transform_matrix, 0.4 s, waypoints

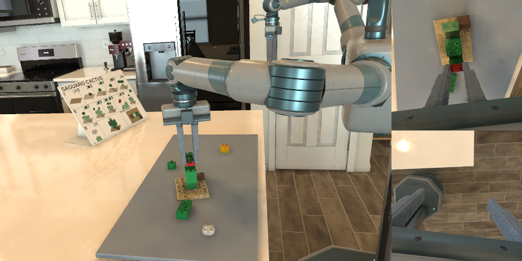R 448 -402 277, 0 0 -100, 0 -100 0, 128. L 549 461 133, 0 0 -100, -88 -47 0, 24. Base. Camera 199 1246 537, 36 -87 -35, -93 -36 -7
right matrix: 1.000 0.000 -0.003 0.448 0.000 -1.000 0.001 -0.402 -0.003 -0.001 -1.000 0.277; gripper: 0.128
left matrix: 0.471 -0.882 -0.002 0.549 -0.882 -0.471 -0.001 0.461 0.001 0.002 -1.000 0.133; gripper: 0.024
base: 0.000 0.000 0.000

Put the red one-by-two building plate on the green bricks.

right matrix: 1.000 0.000 -0.003 0.447 0.000 -1.000 0.002 -0.403 -0.003 -0.002 -1.000 0.277
left matrix: 0.467 -0.884 -0.001 0.549 -0.884 -0.467 -0.001 0.461 0.000 0.001 -1.000 0.130; gripper: 0.000
